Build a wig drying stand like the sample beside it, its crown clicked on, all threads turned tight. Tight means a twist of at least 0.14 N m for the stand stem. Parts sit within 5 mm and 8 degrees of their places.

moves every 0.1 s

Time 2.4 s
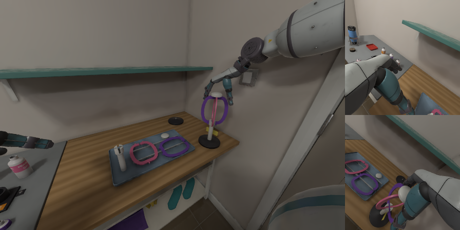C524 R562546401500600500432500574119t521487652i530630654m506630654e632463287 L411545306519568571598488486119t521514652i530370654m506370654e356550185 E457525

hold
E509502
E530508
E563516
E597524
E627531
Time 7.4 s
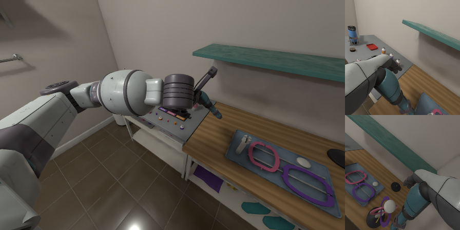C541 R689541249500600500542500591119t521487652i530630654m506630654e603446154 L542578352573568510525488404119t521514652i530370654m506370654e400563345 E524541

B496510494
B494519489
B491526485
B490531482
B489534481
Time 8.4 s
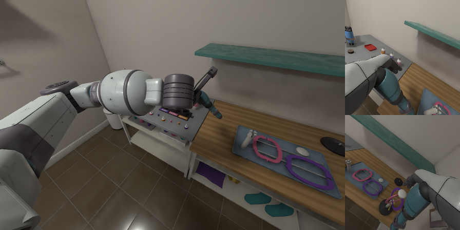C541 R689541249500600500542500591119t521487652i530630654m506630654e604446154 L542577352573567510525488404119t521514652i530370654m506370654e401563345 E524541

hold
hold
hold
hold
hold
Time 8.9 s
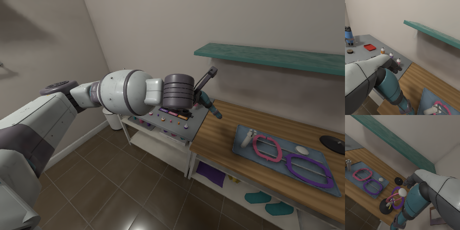C541 R689541249500600500542500591119t521487652i530630654m506630654e602446154 L542578352573568510525488404119t521514652i530370654m506370654e399563345 E524541

hold
hold
hold
hold
R497505506501499502500e507507494
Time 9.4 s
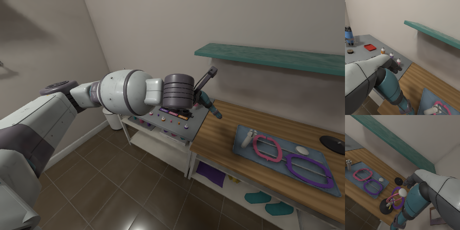C541 R689541249500600500542500591119t521487652i530630654m506630654e603446154 L542578352573568510525488404119t521514652i530370654m506370654e400563345 E524541

R491509513502497503500e516515489
R485516522504494505500
R480520528505492507500
R475524533506491509500
R473525535507490509500
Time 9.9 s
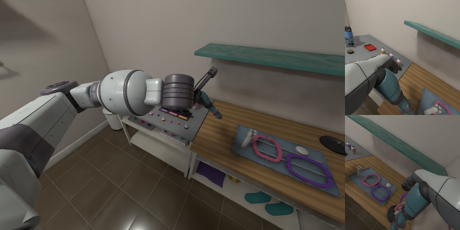C541 R680549261490599506532498595119t521487652i530630654m506630654e614455151 L542578352573568510525488404119t521514652i530370654m506370654e400563345 E524541

R470525535508490509500
R468524534508490509500
R467524532508490510500e535541496
R466524531508489510500e536546496
R465524531509489510500
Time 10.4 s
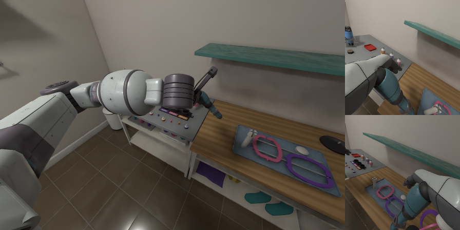C541 R664561278472595515516489598119t521487652i530630654m506630654e631473149 L542578352573568510525488404119t521514652i530370654m506370654e400563345 E524541

R463522530510489509500
R461523528511489509500
R460523526511489510500
R460523524511490510500
R460523522512490510500
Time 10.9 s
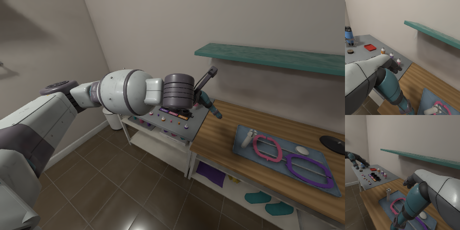C541 R643572292454586523500473596119t521487652i530630654m506630654e647500151 L542577352573568510525488404119t521514652i530370654m506370654e400562345 E524541

R458524520513491510500e524579501
R458524519514491510500e520585502
R457524516515492510500e514585503
R457525514515493510500e506583504
R457525512515495510500
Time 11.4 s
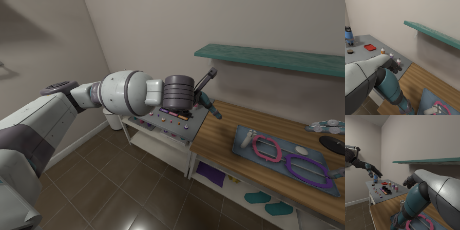C541 R621585302437570534492450586119t521487652i530630654m506630654e655541152 L542578352573567511525488404119t521514652i530370654m506370654e400563345 E524541

R457529510515496510500
R457526507516498510500
R457530503516500510500
R456530500516502510500
R456530498516503510500
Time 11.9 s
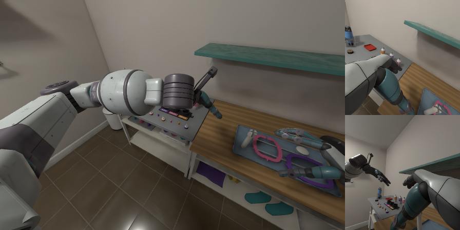C541 R599597305426547548500428569119t521486652i530630654m506630654e649579152 L542578352573568510525488404119t521514652i530370654m506370654e400562345 E524541

R456530494515505510500
R456530492513507510500e447578485
R457529489512509510500e441569482
R456527486511509509500e438560480
R456526483510511509500e429555476
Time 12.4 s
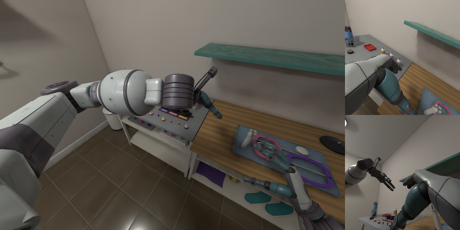C541 R577611301428521566521416550119t521486652i530630654m506630654e622618144 L542578352573568510525488404119t521514652i530370654m506370654e400563345 E524541

R455523480509512509500e420550473
R455521476508513509500e408544469
R455517473507513509500e401534467
R458512471506513509500
R462507470506512509500
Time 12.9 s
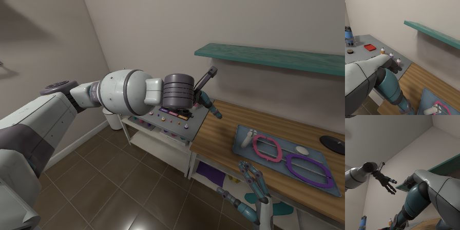C541 R555620290444500583543415530119t521486652i530630654m506630654e575637128 L542577352573568510525488404119t521514652i530370654m506370654e400563345 E524541

R471503474505509507500
R481500481503506505500
R491500490502503502500
R497500496
hold
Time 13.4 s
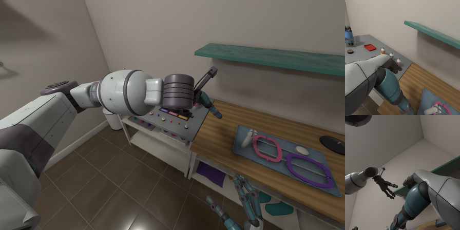C541 R546620282453492588552417520119t521486652i530630654m506630654e553637120 L542578352573568510525488404119t521514652i530370654m506370654e400563345 E524541

hold
hold
hold
B501498499
B502494497
B504489494
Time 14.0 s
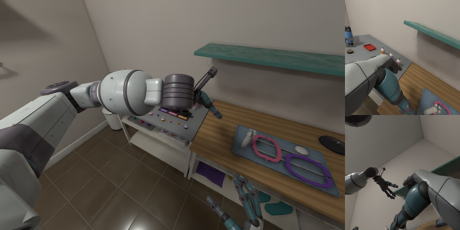C541 R547620281453492588552417520119t521486652i530630654m506630654e554637120 L542578352573567510525488404119t521514652i530370654m506370654e401563345 E524541

B505485492
B506482490
B507478488
B509475486
R500500500 B510471484
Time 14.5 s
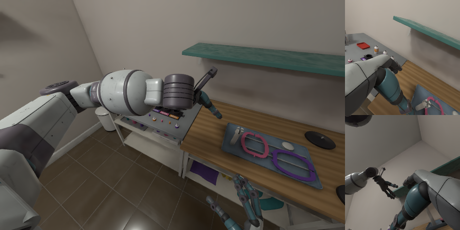C541 R547620282453492588552417520119t521486652i530630654m506630654e554637120 L542578352573567510525488404119t521514652i530370654m506370654e401563345 E524541

B511469482
B512466481
B512464480
B513462479
B513460477
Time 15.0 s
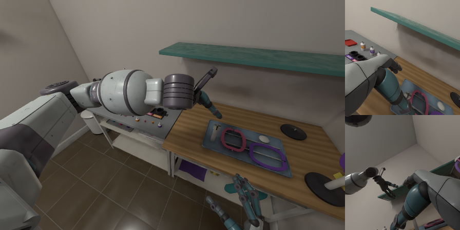C541 R546620282453492588552417521119t521486652i530630654m506630654e554637120 L542578352573568510525488404119t521514652i530370654m506370654e400563345 E524541

B514459477
B514458477
B514458477
B514458476
B514459477
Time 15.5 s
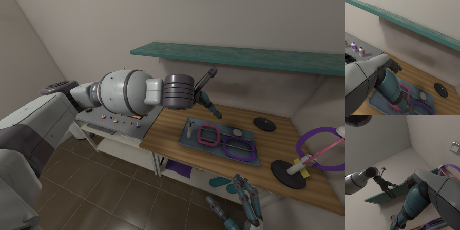C541 R546620282453492588552417521119t521486652i530630654m506630654e554637120 L542578352573568510525488404119t521514652i530370654m506370654e400563345 E524541

B514460477
B513461478
B512462479
B512464480
B511467482
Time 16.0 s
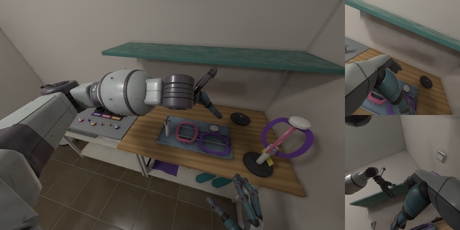C541 R546620282453492588552417521119t521486652i530630654m506630654e553637120 L542578352573568510525488404119t521514652i530370654m506370654e400563345 E524541

B511470483
B510473485
B508476486
B507479488
B506483490
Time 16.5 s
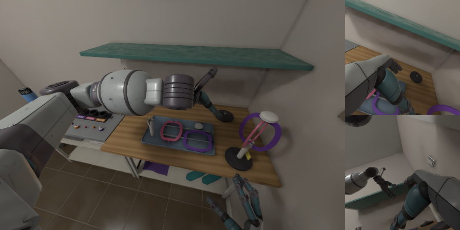C541 R546620281453492588552417521119t521486652i530630654m506630654e554637120 L542578352573568510525488404119t521514652i530370654m506370654e401562345 E524541

B505487493
B503491495
B502495498
hold
hold
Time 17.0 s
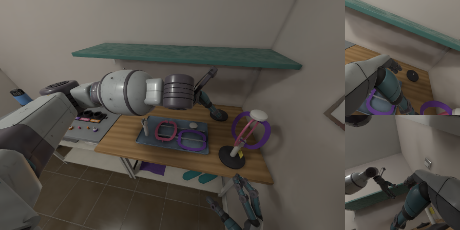C541 R546620282453492588552417520119t521486652i530630654m506630654e553637120 L542578352573568510525488404119t521514652i530370654m506370654e400563345 E524541

hold
hold
hold
hold
hold
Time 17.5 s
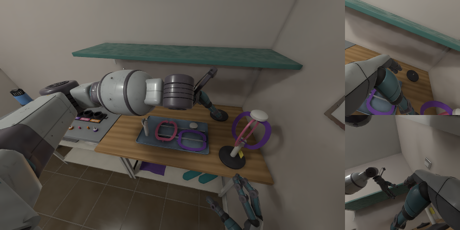C541 R546620282453492588552417520119t521486652i530630654m506630654e553637120 L542578352573568510525488404119t521514652i530370654m506370654e400563345 E524541

Li502500500m501500500
Li503500500m502500500
Li503500500m503500500
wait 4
L494503502501502502500t500499500i500504501m500502500
L488506505502503504500t500495501i500508501m500505500
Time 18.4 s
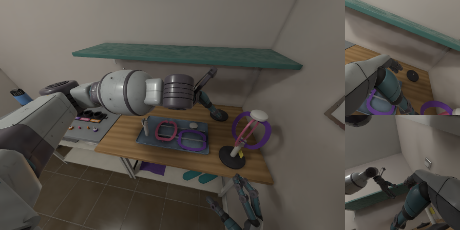C541 R546620282453492588552417520119t521486652i530630654m506630654e553637120 L542578352572568510524489404119t521513652i533372654m509370654e399562345 E524541

L478510511503505508500t500492501i500510501m500508500
L471513515505507511500t500490501i501510500m500510500
L465517519506508513500t500490501i501510500m500511500e463488482
L462519520507509514500t500489500i500510500m500511500e463486480
L460519521509508515500t500489500i500511500m500511500e463489479
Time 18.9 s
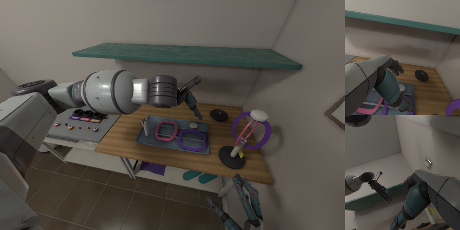C541 R546620281453492588552417521119t521486652i530630654m506630654e554637120 L527586360559580509513501401092t522499654i534388655m509385654e384558337 E524541

L458520520510508515500t500489500i500504500m500511500e463492476
L457520519511508513500t500496500i500503500m500505500e461493472
L456519518513508512500t500497500i500503500m500505500e460494469
L456520516514509510500t500497500e461493466
L455517514514509509500t500499500i500500499m500501500
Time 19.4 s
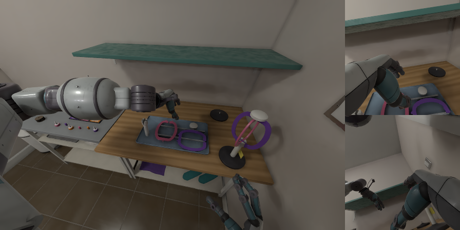C541 R546620282453492588552417521119t521486652i530630654m506630654e554637120 L505596370542589519496523403073t522490653i534396655m509396654e364554323 E524541

L452517511514510508500t500491500i500504500m500505500
L450516507513511509500t500499500i500501500m500501500
L448515501510512510500t500495500i500503500m500503500
L449514496508512511500t500503500i500499500m500498500
L451513492505513512500
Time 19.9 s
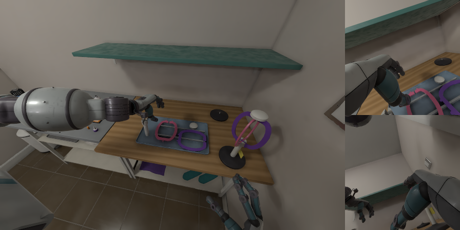C541 R546620282453492588552417521119t521486652i530630654m506630654e554637120 L479604373531590531472539412066t522485654i534399655m509399655e345547300 E524541

L454513491504512513500i500498500
L462515493503510511500
L472519496502508509500
L484520500501506505500
L493518503501503503500
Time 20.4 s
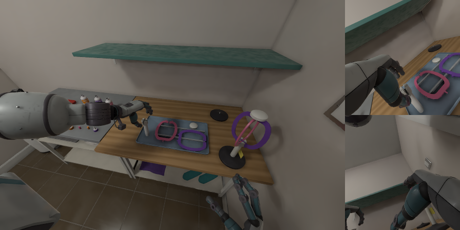C541 R546620282453492588552417520119t521486652i530630654m506630654e554637121 L462613371521593532451538421070t522487654i534397655m509397654e337540285 E524541

L499511503
hold
L500500500
hold
hold
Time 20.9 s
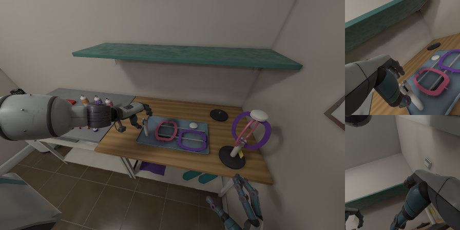C541 R546620282453492588552417520119t521486652i530630654m506630654e553637120 L461615371520593532450538422070t522487654i534397655m509397654e337541286 E524541

hold
L500505500497500502500t500498500i500502500m500502500
L500511500493500504500t500495500i500505500m500505500
L501519501489500506500i500505500
L502524503486500508500t500496500i500505500m500505500
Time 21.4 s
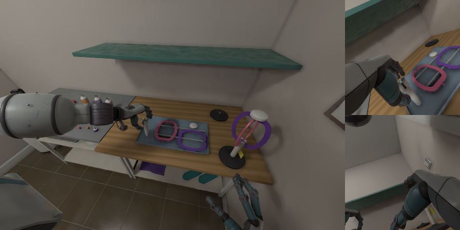C541 R546620282453492588552417520119t521486652i530630654m506630654e553637121 L461620371515596524449528419063t522484654i534401655m509401655e338543289 E524541

L502527503485500510500t500496500i500505500m500505500
L502526503485500510500t500496500i500505500m500505500
L501521502488500508500t499496500i500505500m500505500
L501514501491500505500t499496500i500505500m500505500
L500507500495500503500t500496500i500505500m500505500
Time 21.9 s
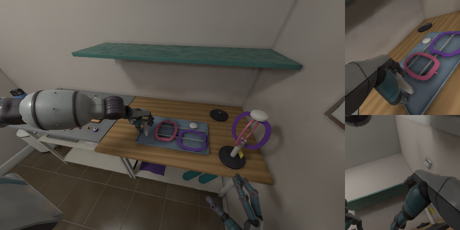C541 R546620282453492588552417521119t521486652i530630654m506630654e553637120 L461632371501600501446502416050t521478654i534408655m509408655e344549299 E524541

Lt500496500i500505500m500505500
Lt500495500i500505500m500505500
Lt500495500i500505500m500505500
Lt500495500i500505500m500505500
Lt500495500i500505500m500505500
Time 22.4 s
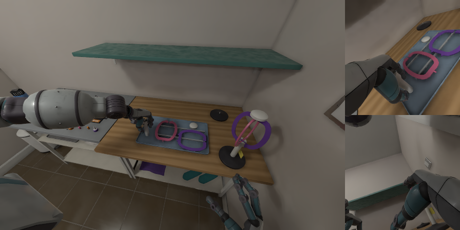C541 R546620282453492588552417520119t521486652i530630654m506630654e553637120 L461632371500600500446500416035t522472654i534416655m509416655e345549300 E524541

Lt500495500i500505500m500505500
Lt500494500i500505500m500505500
Lt500494500i500505500m500505500
Lt500494500i500505500m500505500
Lt500494500i500505500m500505500
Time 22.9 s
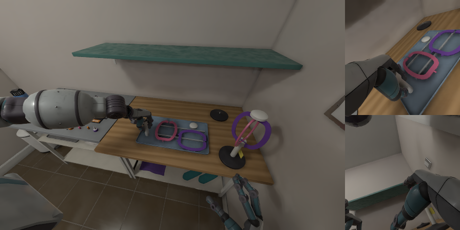C541 R546620282453492588552417520119t521486652i530630654m506630654e553637120 L461632371500600500446500416020t522464654i534423655m509424655e345549300 E524541

Lt500499500i500501500m500505500
Lt500498499i500502499m500502499
L500500500t501487496i499507498m500504498
L500495500t502475492i498512496m500508495
L500489500m500509496
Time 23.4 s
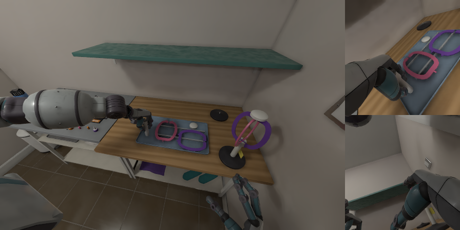C541 R546620282453492588552417520119t521486652i530630654m506630654e553637120 L461632371500600500446500416015t521461653i534425655m509427654e345549300 E524541

L500486501
L500488500i498512496m499509496
L501492500
Lt503475491i497514495m499511495
Lt504472490i497515494m499512494
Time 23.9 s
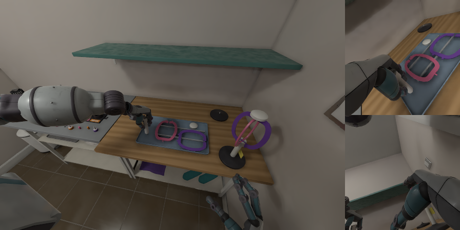C541 R546620282453492588552417520119t521486652i530630654m506630654e553637120 L461627371500600500446500416014t521460653i534425655m509427654e344548299 E524541

Lt504470489i497516494m499513494
hold
hold
L504495502501500499500
L511490506503500498500
L524489512507499496500
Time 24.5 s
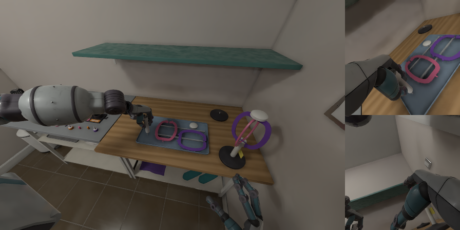C541 R546620282453492588552417520119t521486652i530630654m506630654e554637120 L463625372501600501446502416013t521460653i534425655m508427654e345548300 E524541

L535493517510499494500e515509521
L545497521512499492500e521512528
L549499524513499492500e526519531
L551503524514498492500e529525532
L551504524514497491500
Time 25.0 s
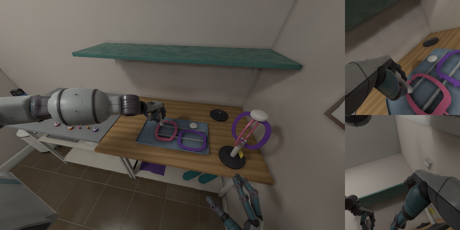C541 R546620282453492588552417520119t521486652i530630654m506630654e553637120 L485623383513597521450525417013t521460653i534425655m508427654e356556314 E524541

L553504524513495491500
L553504524512492492500
L554505523510489494500e551537534
L554505523509486494500e557538533
L553503522508483495500e564537532
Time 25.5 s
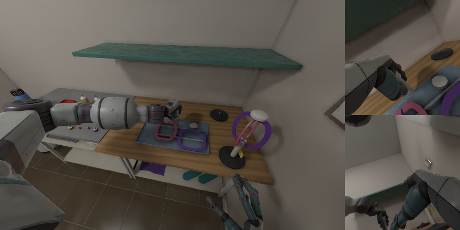C541 R546620282453492588552417520119t521486652i530630654m506630654e553637120 L509624395520590539465544417013t521460653i534425655m508427654e378573330 E524541

L552503520506481496500
L552502519504480497500
L553502519502479498500e582529524
L555499519499480499500e586521521
L558497518495481499500e589514517
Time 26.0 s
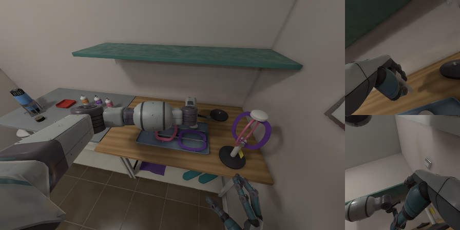C541 R546620282453492588552417520119t521486652i530630654m506630654e553637120 L538625406510586550499550413013t521460653i534425655m508427654e416588343 E524541

L559496517492482500500e590508513
L559494517489483500500e590501509
L558494515486485500500e587495504
L558492515485487499500e585489499
L557492514483489498500e583484495
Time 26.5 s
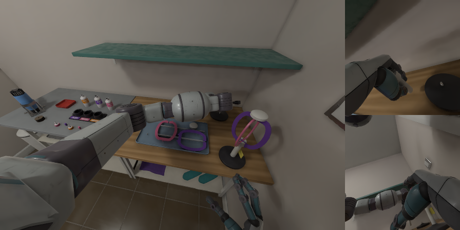C541 R546620282453492588552417520119t521486652i530630654m506630654e553637120 L566623414499595532524531408013t521460653i534425655m508427654e459588346 E524541

L555492514483490498500e581479491
L551493513484491498500e576476487
L545496510486492497500e569475485
L533498507490494497500
L521500505494496498500
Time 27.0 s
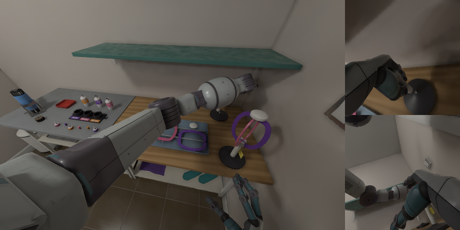C541 R546620282453492588552417520119t521486652i530630654m506630654e553637120 L590620418500600505538505408013t521460653i534425655m508427654e495577340 E524541

L509501503497498499500
L503500501
hold
Li497517494m500512495
hold
